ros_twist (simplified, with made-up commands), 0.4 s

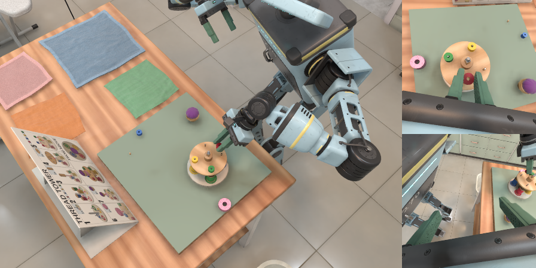R 326 -61 274, -21 74 -64, 83 48 28, 110. L 513 282 163, 60 -6 -80, -12 -99 -1, 20. Base. Camera 816 772 1202, -22 -46 -86, -90 43 0

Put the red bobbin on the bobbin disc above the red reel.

right_twist: {linear: {x: 0.000, y: 0.000, z: 0.000}, angular: {x: 0.00, y: 0.00, z: 0.00}}
right_gripper: {position: 0.110}
left_twist: {linear: {x: 0.062, y: -0.090, z: -0.031}, angular: {x: 0.00, y: 0.01, z: -0.07}}
left_gripper: {position: 0.012}
cmd_vel: {linear: {x: 0.000, y: 0.000}, angular: {z: 0.000}}
